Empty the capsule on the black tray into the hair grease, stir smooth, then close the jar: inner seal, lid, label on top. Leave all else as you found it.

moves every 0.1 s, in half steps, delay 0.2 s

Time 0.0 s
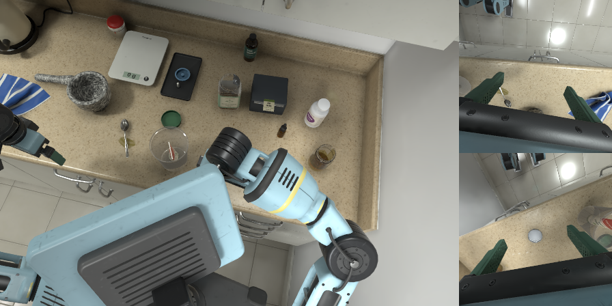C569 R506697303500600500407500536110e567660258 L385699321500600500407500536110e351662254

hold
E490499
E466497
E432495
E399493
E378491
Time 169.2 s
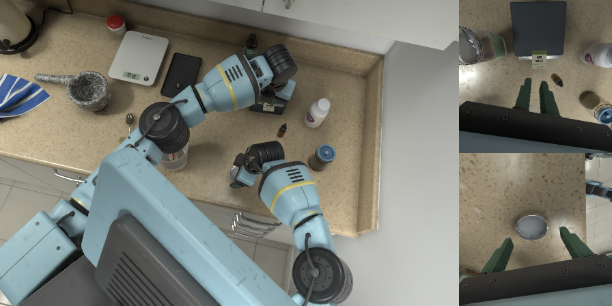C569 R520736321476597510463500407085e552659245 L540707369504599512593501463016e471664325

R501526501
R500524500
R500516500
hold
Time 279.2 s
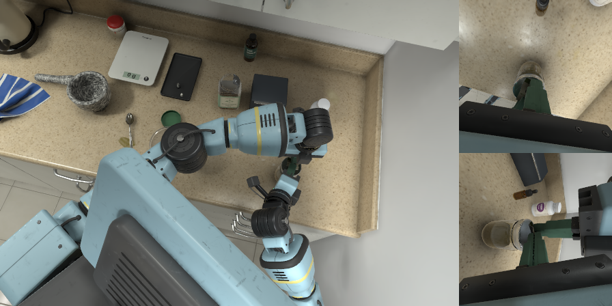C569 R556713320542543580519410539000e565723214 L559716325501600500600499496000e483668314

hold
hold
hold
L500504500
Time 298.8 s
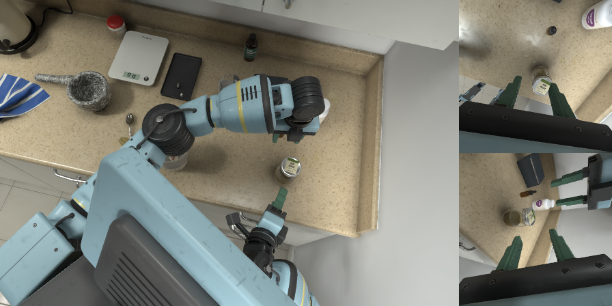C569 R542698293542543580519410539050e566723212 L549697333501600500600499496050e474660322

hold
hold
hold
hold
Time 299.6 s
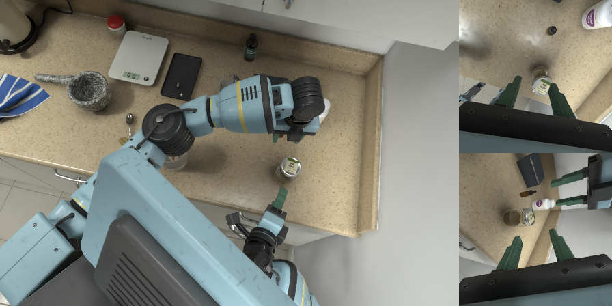C569 R542698293542543580519410539050e566723212 L549697333501600500600499496050e474660322

hold
hold
hold
hold
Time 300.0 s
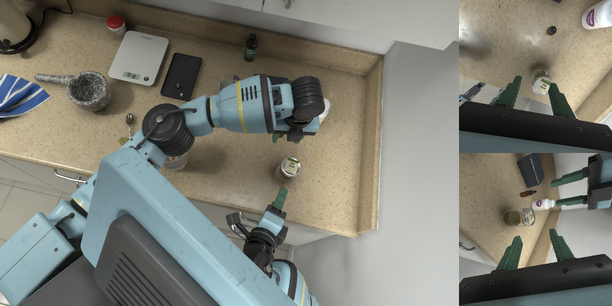C569 R542698293542543580519410539050e566723212 L549697333501600500600499496050e474660322

done
